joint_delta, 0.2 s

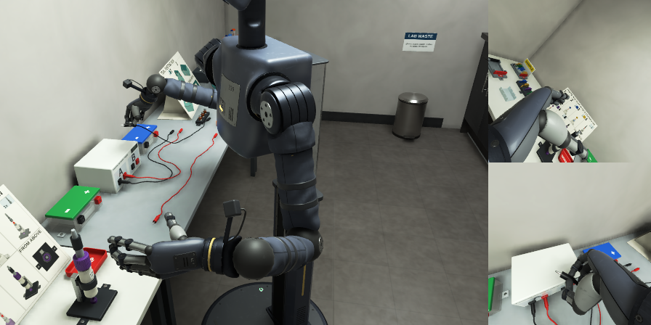R joints -35 31 47 126 30 -77 74, 325 -549 222, 41 20 -89, 22 -97 -11, 0, tips 18 37 105, 18 58 107, 7 46 62, -10 44 56, -22 42 51. L joints -3 15 45 119 93 -76 36, 436 326 397, 30 -95 -6, -95 -30 -2, 96, tips 15 12 123, 21 -106 124, 4 -106 125, -13 -107 122, -28 -104 102. Torso joints 818. Base. Camera 501 952 885, -35 -79 -50, -91 41 -2

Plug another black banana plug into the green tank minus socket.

R591485366528355398641500t504525481i506476481m500500500r500500500l500500500 L500500500499500500500500 B500500500
